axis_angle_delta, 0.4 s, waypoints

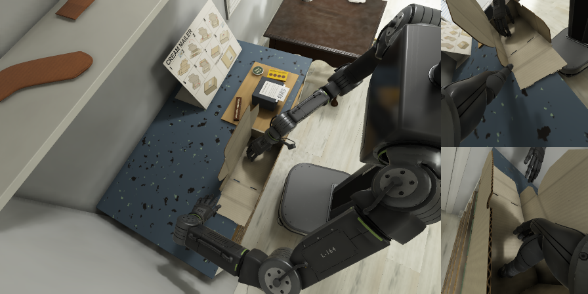R 389 24 814, 6 -4 -100, 70 71 1, 71, tips 11 -3 105, 19 82 105, 3 80 105, -10 81 102, -23 81 89. L 507 350 865, -1 22 -98, -4 98 22, 23, tips 46 -87 62, 22 -118 85, 3 -129 86, -15 -122 82, -33 -101 74. Base. Camera 312 391 1759, 25 -34 -91, -94 -31 -14

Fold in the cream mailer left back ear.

right position: -0.1 -0.3 -1.1; rotation: -0.40 0.92 -0.02 0.5; gripper: 5.6; thumb: 0.2 1.1 0.1; index: -0.1 -0.7 0.1; middle: 0.0 -0.3 0.0; ring: 0.0 -0.1 0.0; little: 0.0 0.0 0.0
left position: 2.0 -6.0 -2.8; rotation: 0.66 -0.02 -0.75 9.0; gripper: 2.4; thumb: 0.1 0.0 0.0; index: 0.0 -0.2 -0.3; middle: 0.0 0.0 0.0; ring: 0.0 0.0 0.0; little: -0.1 -0.2 -0.2
base: 0.0 0.0 0.0
